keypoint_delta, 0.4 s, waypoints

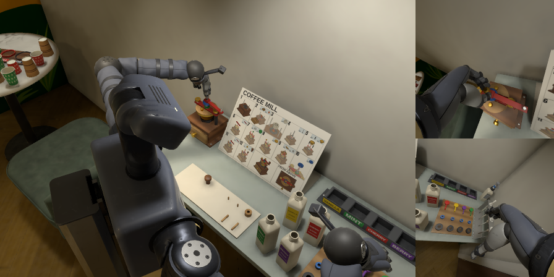R 337 799 385, 0 100 0, 91 0 41, 96, tips 15 -12 123, 21 106 124, 4 106 125, -13 107 122, -28 104 102. L -15 918 1221, 14 99 0, 0 0 -100, 10, tips 16 -36 124, 24 -60 125, 6 -61 125, -10 -43 56, -22 -42 50. Base. Camera 1939, -1 70 72, 100 1 0

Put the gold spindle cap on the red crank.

R500500500 L500504500500500510500500490t501487496i499506498m500507497r500500500l500500500 B500500500
